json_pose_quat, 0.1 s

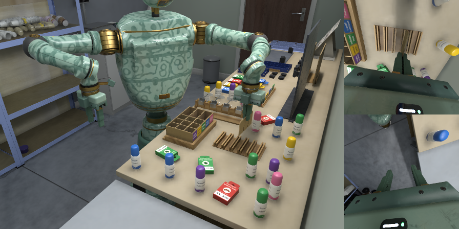R 410 -369 187, 0 1 -100, 86 52 0, 51. L 556 210 153, 1 0 -100, 85 52 1, 2. Base. Camera 1355 -420 697, -82 31 -48, 36 93 -2
{"right": {"position": [0.410, -0.369, 0.187], "rotation": [0.004, -0.492, -0.870, -0.004], "gripper": 0.051}, "left": {"position": [0.556, 0.210, 0.153], "rotation": [0.006, 0.490, 0.871, 0.003], "gripper": 0.002}, "base": [0.000, 0.000, 0.000]}

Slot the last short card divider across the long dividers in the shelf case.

{"right": {"position": [0.410, -0.368, 0.187]}, "left": {"position": [0.546, 0.206, 0.177], "rotation": [0.006, 0.554, 0.832, 0.004], "gripper": 0.000}}
